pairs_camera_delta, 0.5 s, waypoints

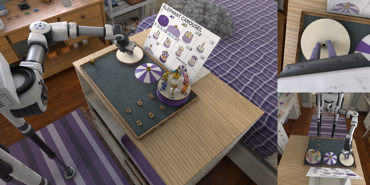R -58 -255 1242, 22 25 94, 86 40 -31, 23. Base. Camera 858, 0 -62 -79

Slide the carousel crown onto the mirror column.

position x=+19 y=-18 z=-62 rotation rx=+0.0 ry=+0.6 rz=+0.8 grip=-23 | base forward=+0 left=+0 turn_left=+0.0
